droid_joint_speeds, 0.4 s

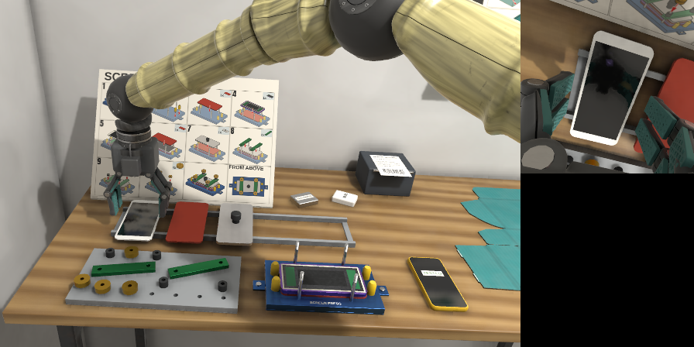R joints 110 -7 26 53 -25 -61 58, 951 56 46, -1 -1 -100, -48 -88 1, 86. Torso joints 644. Base. Camera 172 249 533, 76 -47 -46, -49 -87 7

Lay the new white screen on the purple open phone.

[-0.05, -0.01, -0.02, -0.01, 0.00, 0.04, 0.00, 0.23, 0.000, 0.000, 0.000, 0.000]
